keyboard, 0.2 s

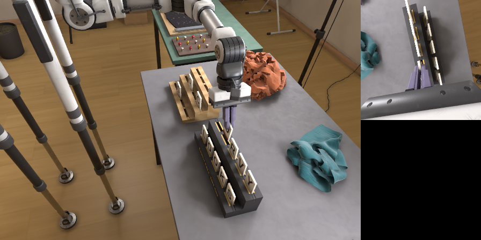R 146 552 512, 8 95 -31, -97 0 -24, 5. Base. Camera 710, 0 72 69, 100 0 0

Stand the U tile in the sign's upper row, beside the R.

> d1 f9 s4 x5
